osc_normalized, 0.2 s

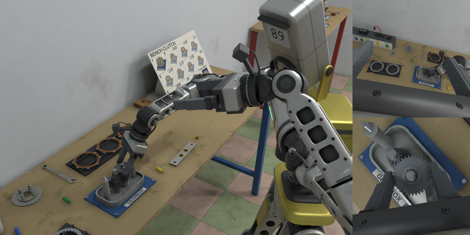R 597 -40 104, 44 25 -86, 50 -87 0, 54. L 344 260 571, 90 -31 -29, -36 -93 -11, 110. Base. Camera 319 958 956, 7 -84 -54, -100 -8 -1

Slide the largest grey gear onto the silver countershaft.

[0.000, 0.000, 0.000, 0.000, 0.000, 0.000, 0.19, 0.000, 0.000, 0.000, 0.000, 0.000, 0.000, -1.00, 0.000, 0.000, 0.000]
